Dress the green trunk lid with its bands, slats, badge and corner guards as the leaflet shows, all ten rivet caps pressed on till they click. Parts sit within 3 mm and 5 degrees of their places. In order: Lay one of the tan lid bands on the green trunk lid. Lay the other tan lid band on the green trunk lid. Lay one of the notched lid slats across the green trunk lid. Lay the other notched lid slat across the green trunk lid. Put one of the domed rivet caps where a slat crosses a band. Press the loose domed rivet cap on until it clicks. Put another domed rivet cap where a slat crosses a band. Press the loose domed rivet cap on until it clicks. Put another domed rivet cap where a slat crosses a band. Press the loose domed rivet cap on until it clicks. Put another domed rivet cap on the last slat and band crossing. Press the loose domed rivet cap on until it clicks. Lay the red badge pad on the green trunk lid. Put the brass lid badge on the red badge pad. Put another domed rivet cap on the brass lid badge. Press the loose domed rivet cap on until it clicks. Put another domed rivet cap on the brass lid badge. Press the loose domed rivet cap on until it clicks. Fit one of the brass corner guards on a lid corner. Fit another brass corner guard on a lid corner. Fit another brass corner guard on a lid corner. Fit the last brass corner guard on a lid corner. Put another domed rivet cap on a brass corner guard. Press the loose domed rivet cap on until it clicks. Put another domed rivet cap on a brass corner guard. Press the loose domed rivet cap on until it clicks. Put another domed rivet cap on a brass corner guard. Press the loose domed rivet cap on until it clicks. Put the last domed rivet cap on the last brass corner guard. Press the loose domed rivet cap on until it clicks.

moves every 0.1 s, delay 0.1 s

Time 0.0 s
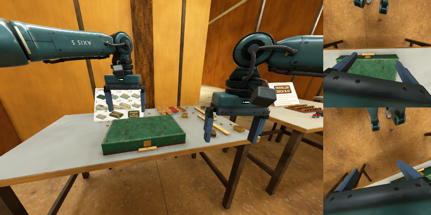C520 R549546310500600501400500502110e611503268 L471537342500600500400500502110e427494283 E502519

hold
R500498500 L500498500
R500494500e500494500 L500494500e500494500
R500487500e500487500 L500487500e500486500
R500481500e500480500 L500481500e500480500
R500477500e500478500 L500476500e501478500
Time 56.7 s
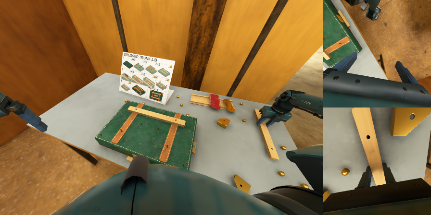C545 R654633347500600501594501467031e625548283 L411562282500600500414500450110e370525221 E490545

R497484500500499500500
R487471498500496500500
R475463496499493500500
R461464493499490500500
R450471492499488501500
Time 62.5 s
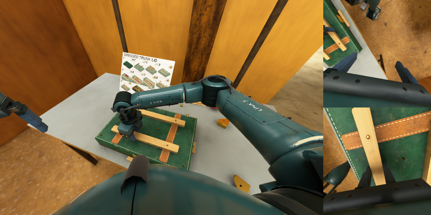C545 R471615315500600499533501595031e546550319 L411563282500600500414500450110e370525220 E490545

R501500500500500499500
hold
hold
R500501500500500500513
hold
hold
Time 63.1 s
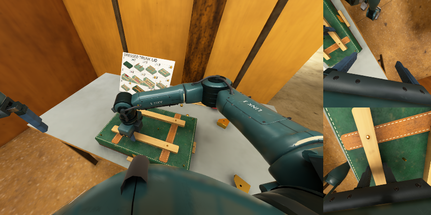C545 R471616315499600500533500595038e546550319 L411563282500600500414500450110e370525221 E490545

hold
hold
hold
R501492500
R503483501
R512470503
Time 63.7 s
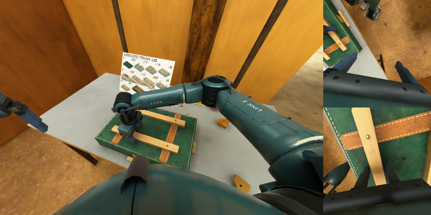C545 R472615315500600500533500595044e546550319 L411563282500600500414500450110e370525220 E490545

R524464506500500500490
R540467510
R553480513
R561493515
R563503515499500499500
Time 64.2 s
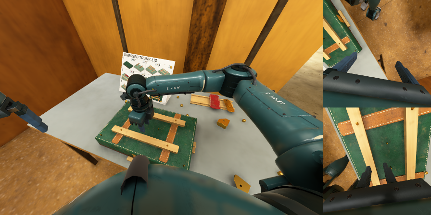C545 R487600319499600500532500595034e563542321 L411563282500600500414500450110e371525221 E490545

R563509515e558498487
R562511515
R562512515
R563513514
R563512514
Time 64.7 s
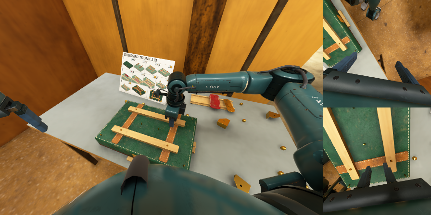C545 R519603327500600500532500595034e593542314 L411562282500600500414500450110e371525221 E490545

R562511514
R562511515
R562512515
R563512515499500500500
R562512515e524496472
